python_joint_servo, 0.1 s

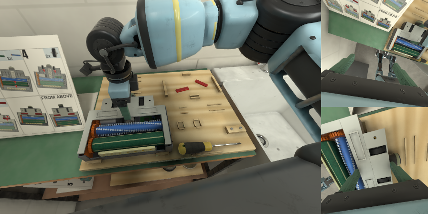R joints 135 7 -102 88 -75 80 -6, 484 37 82, 1 2 -100, 100 -10 1, 86. L joints 162 58 -89 115 128 -113 65, 358 278 311, 0 0 -100, 0 -100 0, 110. Torso joints 376. Base. Head -12 52. Camera 199 -16 411, 60 -13 -79, -21 -98 0
right.servo_j([2.349, 0.116, -1.772, 1.538, -1.303, 1.394, -0.100])
right.gripper.move(0.086)
left.servo_j([2.821, 1.012, -1.550, 2.000, 2.236, -1.966, 1.131])
left.gripper.move(0.110)
torso.move(0.376)
base.move(0.000, 0.000, 0.000)
head.move(-0.210, 0.907)

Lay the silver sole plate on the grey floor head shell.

right.servo_j([2.350, 0.116, -1.773, 1.545, -1.311, 1.386, -0.092])
right.gripper.move(0.076)
